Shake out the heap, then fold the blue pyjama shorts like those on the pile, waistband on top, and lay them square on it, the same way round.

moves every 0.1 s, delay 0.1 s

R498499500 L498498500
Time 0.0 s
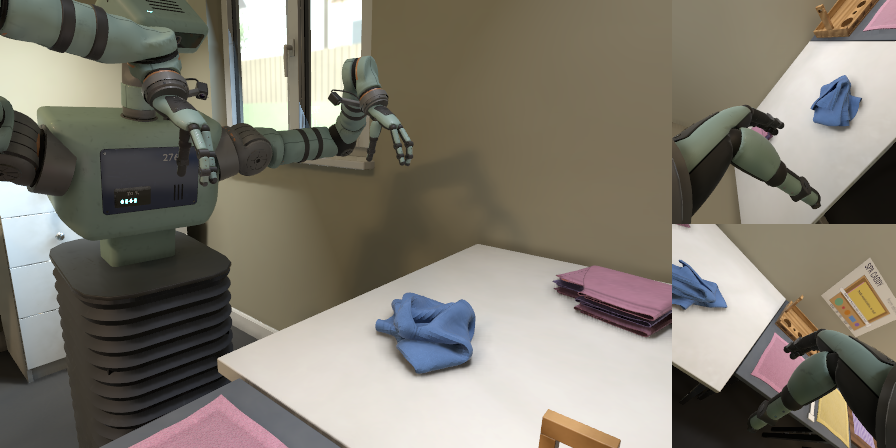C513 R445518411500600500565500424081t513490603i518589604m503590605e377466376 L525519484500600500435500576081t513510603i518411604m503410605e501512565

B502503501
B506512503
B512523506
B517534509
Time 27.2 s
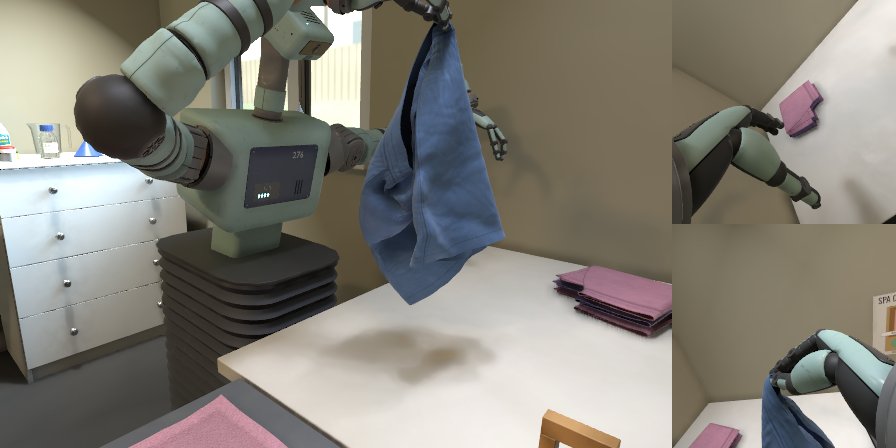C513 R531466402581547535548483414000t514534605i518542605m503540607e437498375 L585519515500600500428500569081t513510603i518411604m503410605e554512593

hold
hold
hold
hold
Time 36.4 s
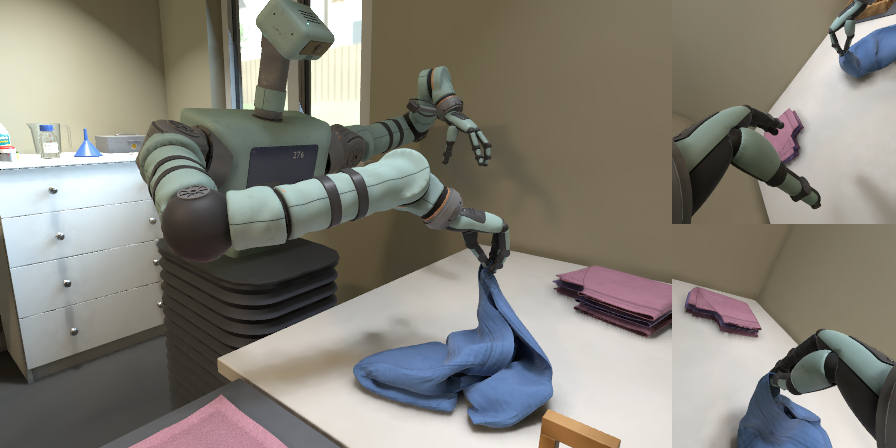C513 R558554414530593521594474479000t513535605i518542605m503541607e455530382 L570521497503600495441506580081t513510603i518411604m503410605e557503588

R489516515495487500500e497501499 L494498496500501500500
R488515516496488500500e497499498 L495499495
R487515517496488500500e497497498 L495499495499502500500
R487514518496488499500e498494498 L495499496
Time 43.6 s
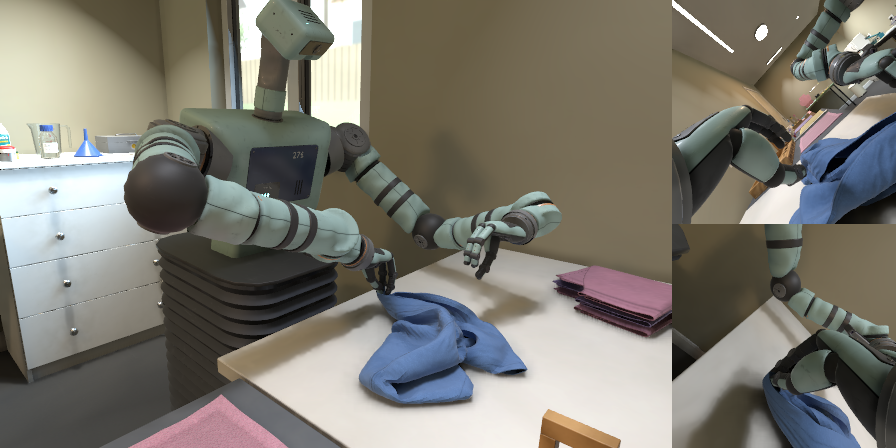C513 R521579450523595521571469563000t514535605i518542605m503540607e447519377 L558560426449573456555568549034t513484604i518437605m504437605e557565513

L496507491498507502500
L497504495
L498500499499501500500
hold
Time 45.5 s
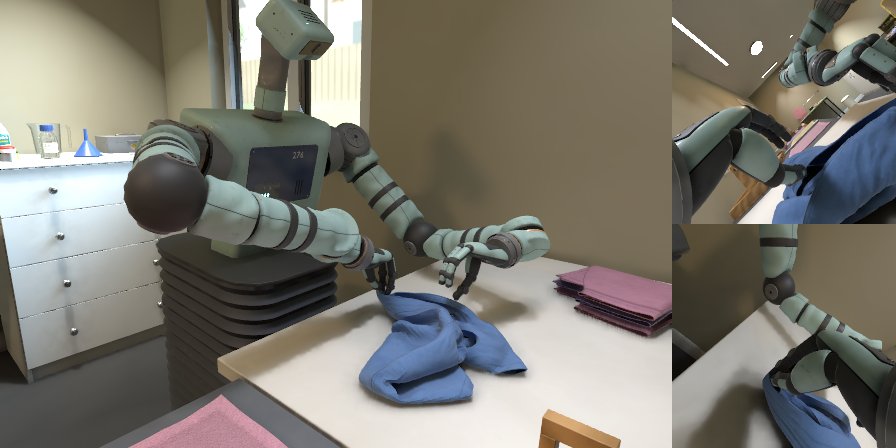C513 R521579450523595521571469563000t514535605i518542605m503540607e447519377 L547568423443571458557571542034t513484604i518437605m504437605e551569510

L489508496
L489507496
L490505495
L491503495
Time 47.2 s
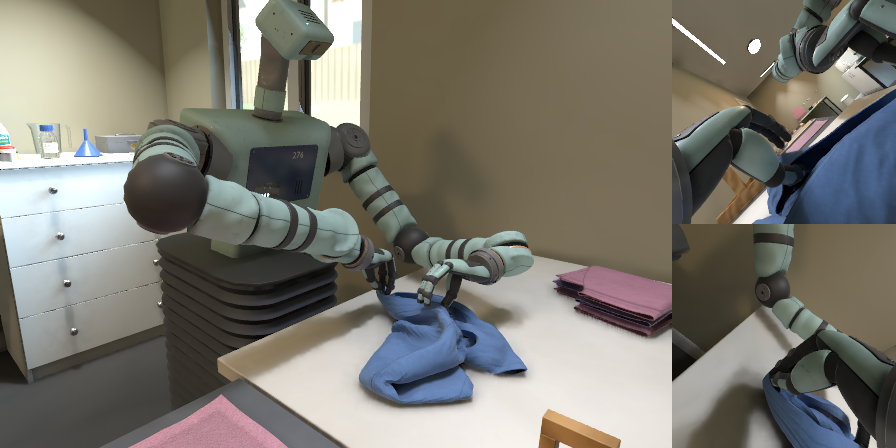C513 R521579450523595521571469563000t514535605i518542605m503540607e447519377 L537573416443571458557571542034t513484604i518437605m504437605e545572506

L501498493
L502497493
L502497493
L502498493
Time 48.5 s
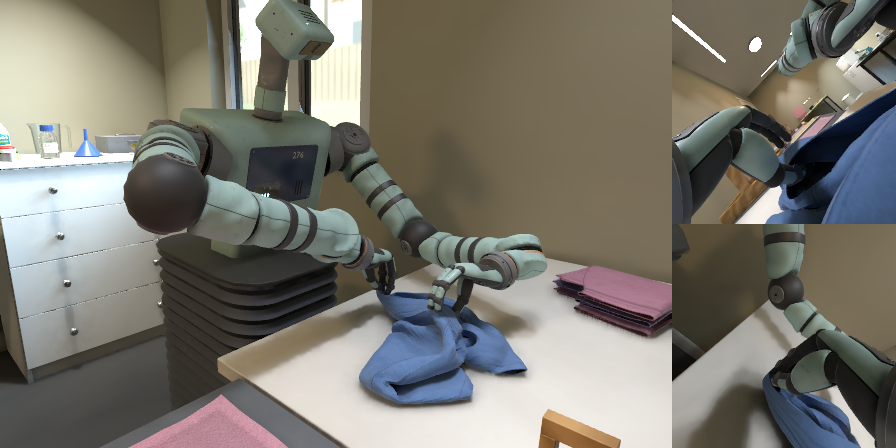C513 R521579450523595521571469563000t514535605i518542605m503540607e447519377 L540572409443571458557571542034t513484604i518437605m504437605e548567499

L501498501t500496500i500505500m500505500
L501498501t500496500i500505500m500505500
L501498501i500505500
L501498501t500497500i500505500m500505500
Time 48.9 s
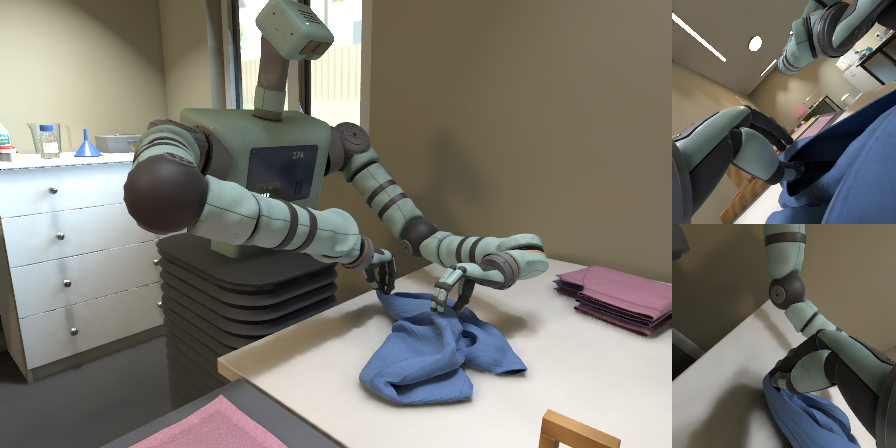C513 R521579450523595521571469563000t514535605i518542605m503540607e447519377 L541572409443571459557570542023t513479604i518444605m504443605e548566499

L501498501t500497500i500505500m500505500
Lt500497500i500505500
L501498501t499496500i500505500m500505500
Li500506500m500505500
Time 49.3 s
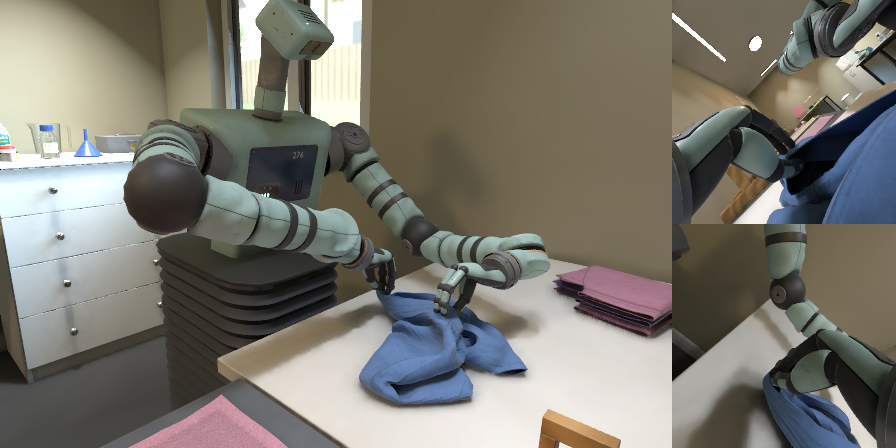C513 R521579450523595521571469563000t514535605i518542605m503540607e447519377 L541572409443571459557570542014t513476604i518450606m504448605e548566499

L501498501t500496500i500506500m500505500
L501498501t500496500i500506500m500505500
Lt500496500i500506499m500505500
L499498501t500496500i500506498m500505500
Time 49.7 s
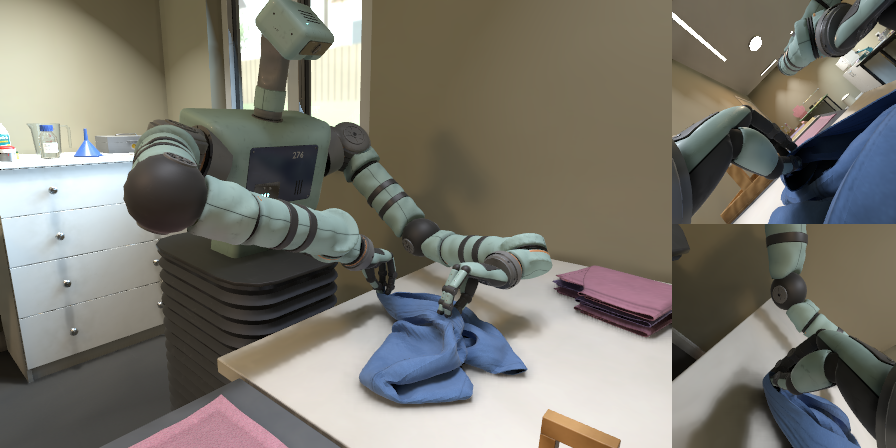C513 R521579450523595521571469563000t514535605i518542605m503540607e447519377 L542572409443571459557570542004t513472604i518456606m504454605e549565499

Lt500496500i500505498m500505500
Lt500495500m500505500
Lt500494500m500504500
Lt500493499
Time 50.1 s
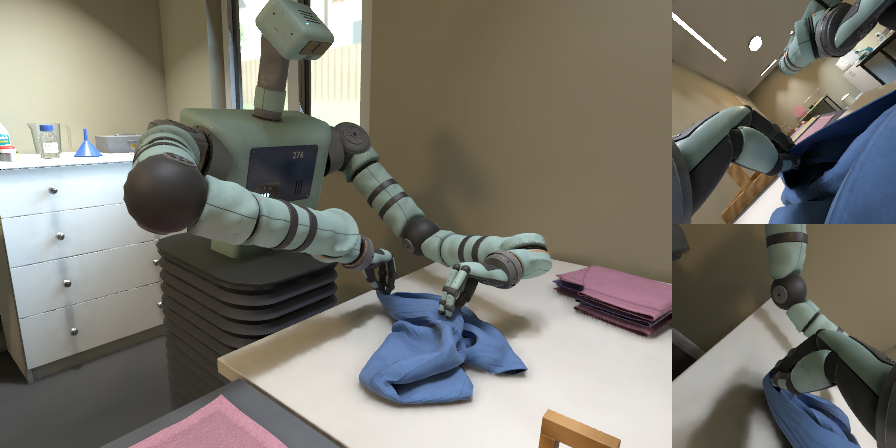C513 R521579450523595521571469563000t514535605i518542605m503540607e447519377 L542572409443571459557570542000t513470605i518459605m504459606e549565499

Lt501491497m500503498
Lt502480492i498511495m501508495
Lt503471485i497518491m501511493
Lt504469484i497520490m501512493
hold
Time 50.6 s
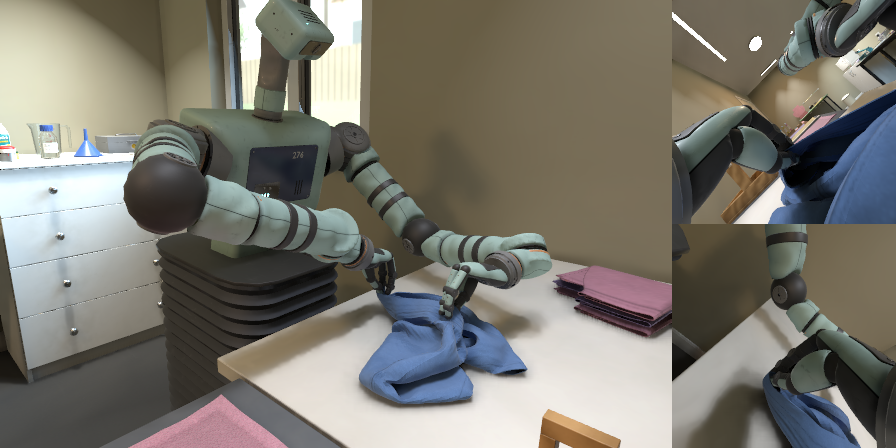C513 R521579450523595521571469563000t514535605i518542605m503540607e447519377 L542572409443571459557570542000t513468605i517459605m505460606e549565499

hold
hold
hold
hold
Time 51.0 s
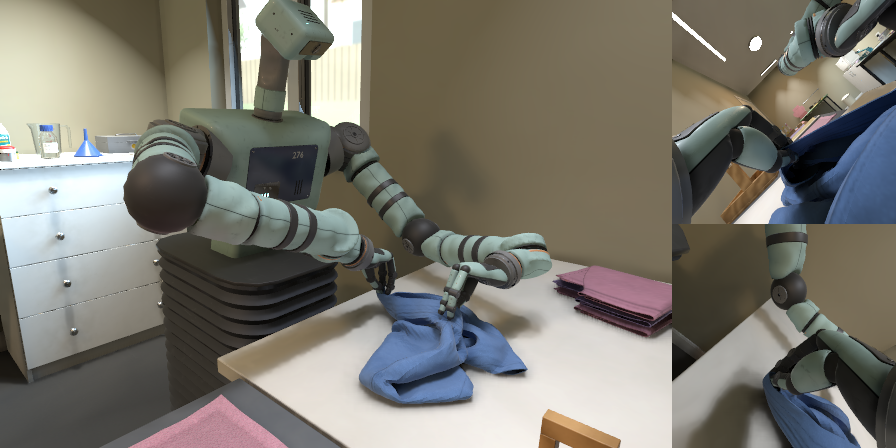C513 R521579450523595521571469563000t514535605i518542605m503540607e447519377 L542572409443571459557570542000t513465604i518459605m503462605e549565499

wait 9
Rt503528485i498481490m502488492
R499500501t501517492i499490495m501497496
Rt500497499i500507500m500510499
R499500502t499485500i500515501m500515499
Rt499482500i500518500m500518499
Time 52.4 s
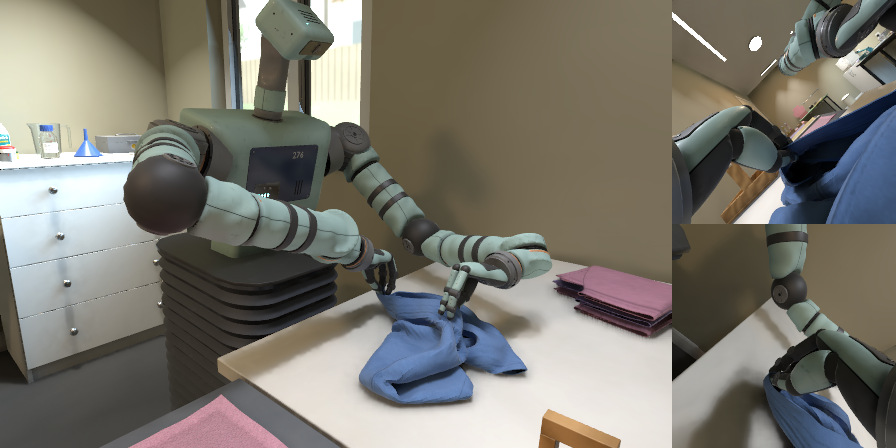C513 R521579450523595521571469563000t514534604i519545605m503545606e447519377 L542572409443571459557570542000t513465604i518459605m503462605e549565499

Rt499485500i498514499m501513499
R499497501499500501500t500493500i499507499
R499494501498501502500t500498500i499501500m500502500
R499493502497501503500
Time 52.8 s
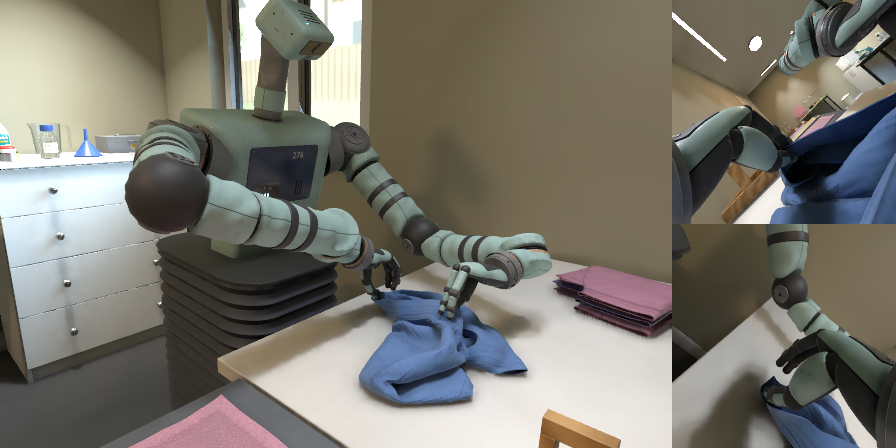C513 R521579450522595520572470563029t513518604i518560605m504560605e447519377 L542572409443571459557570542000t513465604i518459605m503462605e549565499

R499492502497501503500
R500492501497501503500
R500492501497501503500
R499492501497501503500
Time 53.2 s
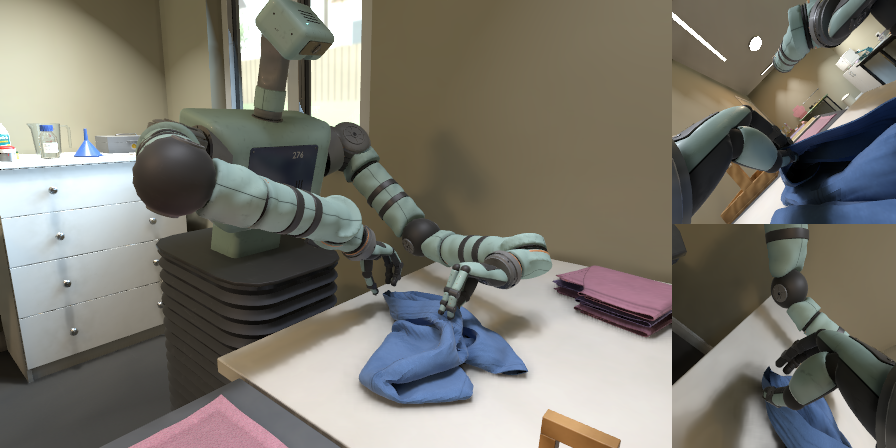C513 R521576450518597515574476563029t513518604i518559605m503560605e450514377 L542572409443571459557570542000t513465604i518459605m503462605e549565499

R499492500497502503500
R499492501497502503500
R498492501497502504500
R499492500497504505500
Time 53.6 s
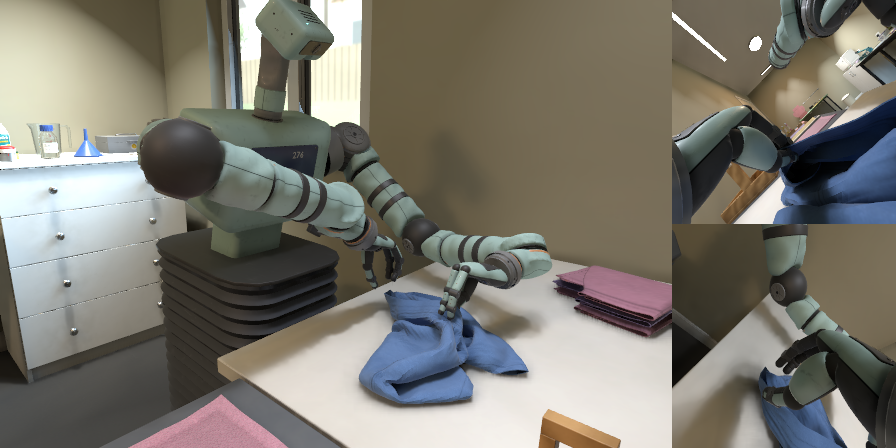C513 R521573450513599510577483562029t513518604i518559605m503560605e452509378 L542572409443571459557570542000t513465604i518459605m503462605e549565499

R500492500497507506500
R499492500496510506500
R499492499496513507500
R500492498496514508500
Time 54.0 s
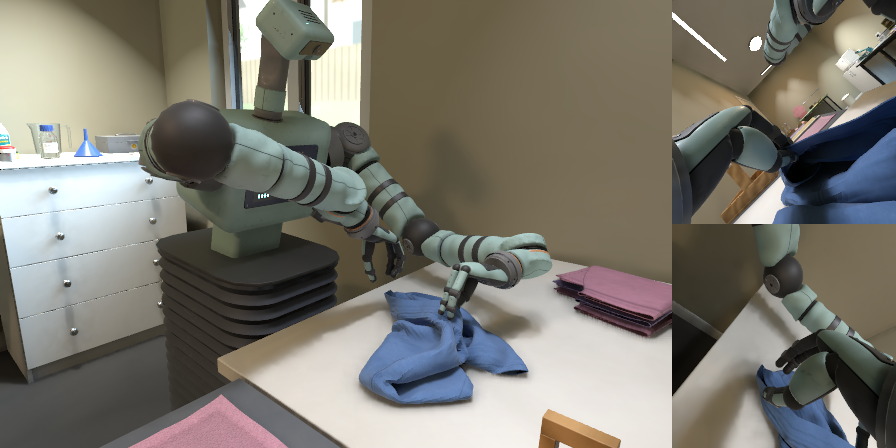C513 R520570449505600504585494552029t513518604i518559605m503560605e455504380 L542572409443571459557570542000t513465604i518459605m503462605e549565499

R500492497496514508500
R500493497496515508500
R500494497496515508500
R500496498497516507500
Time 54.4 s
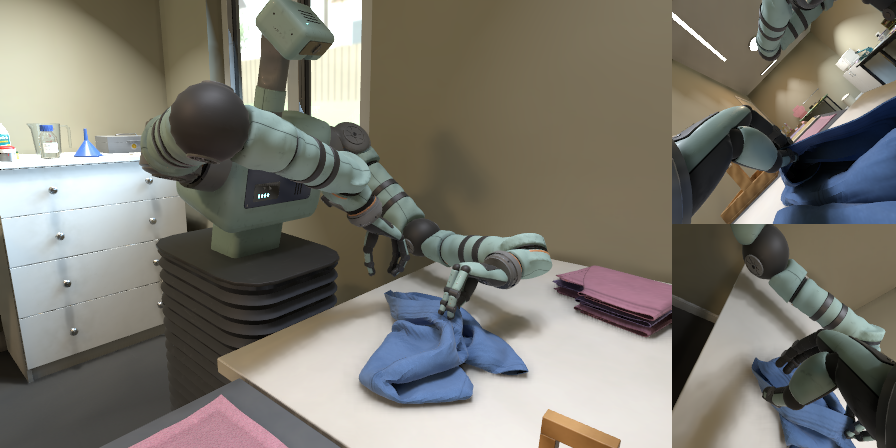C513 R520568447493600499595507531029t513518604i518559605m503560605e459499383 L542572409443571459557570542000t513465604i518459605m503462605e549565499

R500497498498517505500
R500498498499517503500
R500499498499518501500
R500499498499519500500
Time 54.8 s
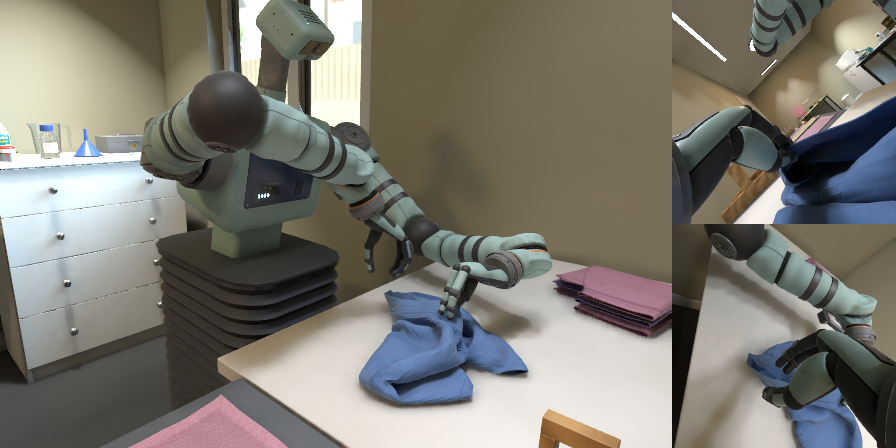C513 R520567446485599500599515505029t513518604i518559605m503560605e463496386 L542572409443571459557570542000t513465604i518459605m503462605e549565499

R499498499500518500500
R499498499500518500500
R500499499500518500500
R500499499500518500500
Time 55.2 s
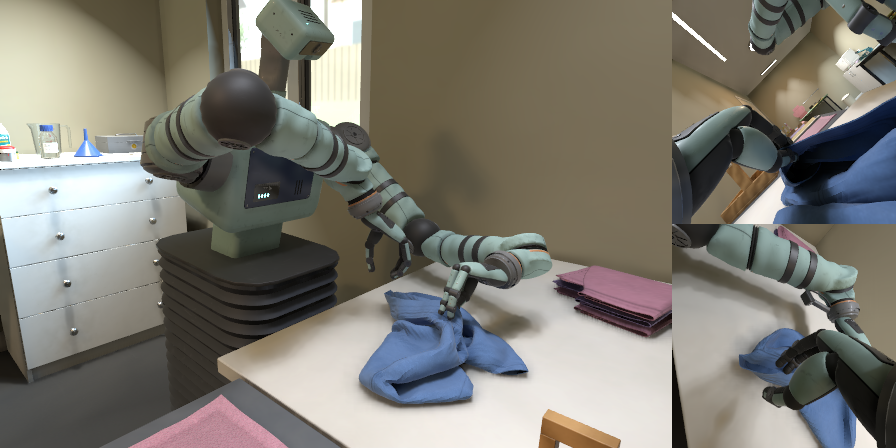C513 R521567445486599504596515477029t513518604i518559605m503560605e467495388 L542572409443571459557570542000t513465604i518459605m503462605e549565499

R499499498500518500500
R499499498500518501500
R499499499500518501500
R499499500500517500500
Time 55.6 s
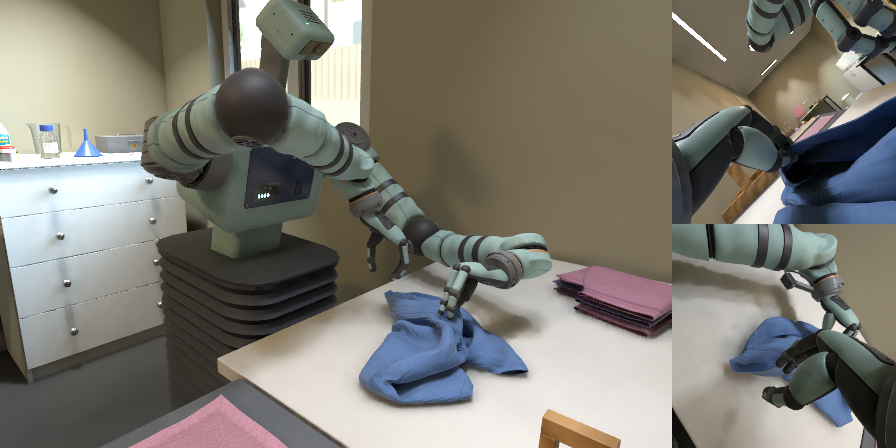C513 R521567444486599508586516451029t513518604i518559605m503560605e470494391 L542572409443571459557570542000t513465604i518459605m503462605e549565499

R500499499500516500500
R500499499500516500500
R499499500500516500500
R499499500500515500500
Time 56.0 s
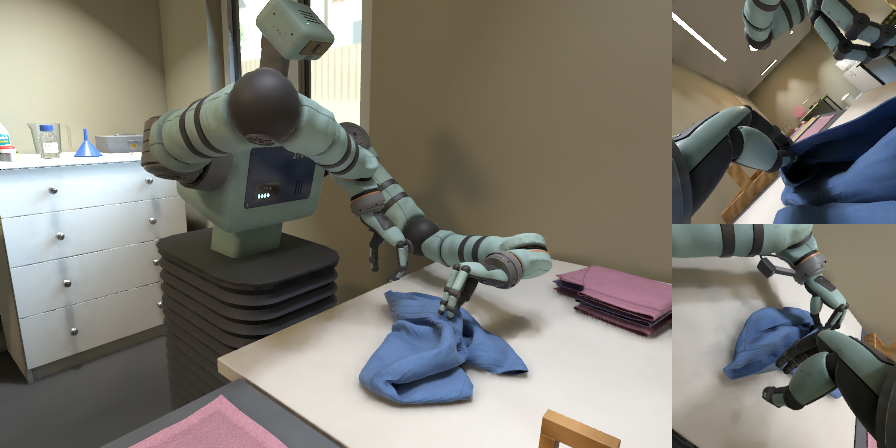C513 R521567444489599512570516431029t513518604i518559605m503560605e474494394 L542572409443571459557570542000t513465604i518459605m503462605e549565499

R499499500500514500500
R499498500500514500500
R499499500500513501500
R499499499500512501500
